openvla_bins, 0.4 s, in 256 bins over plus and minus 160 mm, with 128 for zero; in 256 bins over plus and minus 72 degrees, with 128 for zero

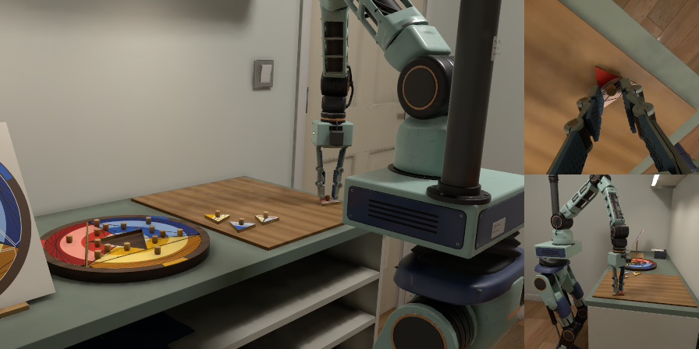R 174 42 1494, -4 97 22, 99 0 16, 24. Base. Camera 410, 4 -97 -22

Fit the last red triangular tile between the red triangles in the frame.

128 132 129 128 128 128 45 128 128 128
